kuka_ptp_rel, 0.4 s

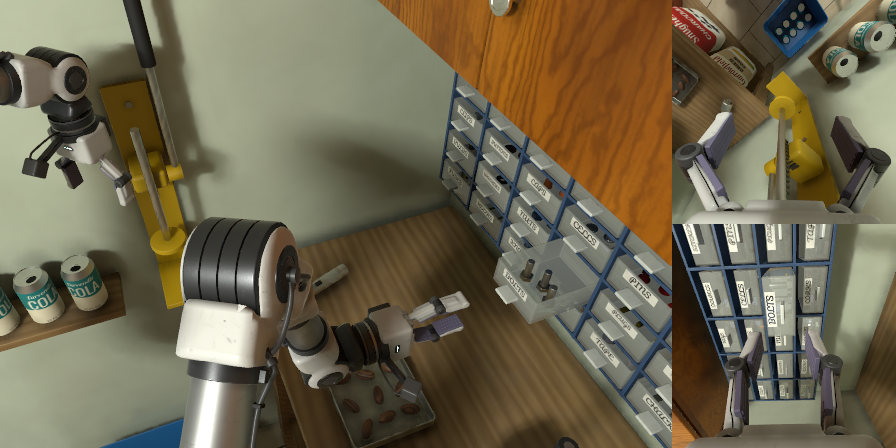R joints 133 -12 119 -124 -76 84, 626 -351 15, 70 -71 0, 0 0 -100, 45. L joints 155 0 86 0 -69 0, 564 248 103, 0 0 -100, 0 100 0, 96. Torso joints 775. Camera 76 -402 710, 66 30 -69, 40 -91 -1

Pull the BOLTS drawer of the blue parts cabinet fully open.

R: PTP_REL {A1 0.27, A2 -0.26, A3 0.29, A4 0.17, A5 0.15, A6 0.12}
L: PTP_REL {A1 -0.04, A2 -0.04, A3 -0.05, A4 0.03, A5 -0.03, A6 0.01}
